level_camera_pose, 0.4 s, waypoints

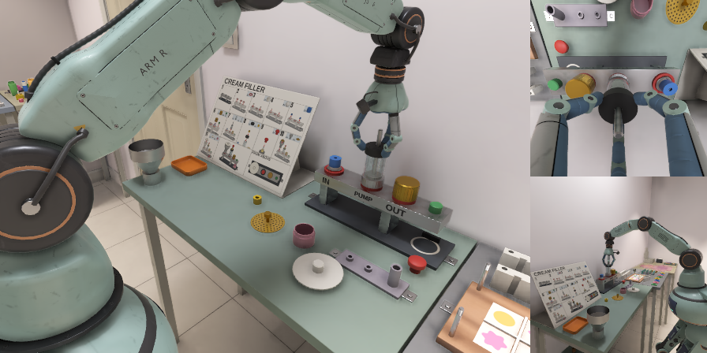R 257 307 713, 2 100 2, -25 -2 97, 47, tips 0 -32 145, 26 16 146, -28 16 146. Base. Camera 519, 0 48 88, 100 0 0
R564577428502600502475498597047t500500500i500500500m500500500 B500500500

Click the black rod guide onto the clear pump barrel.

R564581428501600502475498597033t500528487i465480478m535479479
